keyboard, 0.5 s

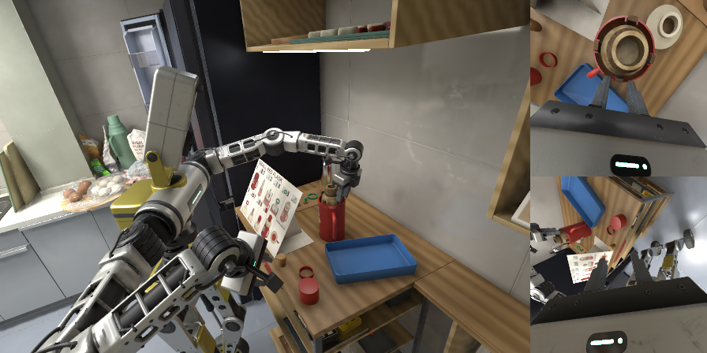R -59 463 442, 27 81 52, -37 59 -72, 42. L 237 591 910, -13 98 16, 78 0 63, 29. Base. Camera 1630, -5 46 89, 99 12 0

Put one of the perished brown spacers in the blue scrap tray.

L> a1 f11 x29
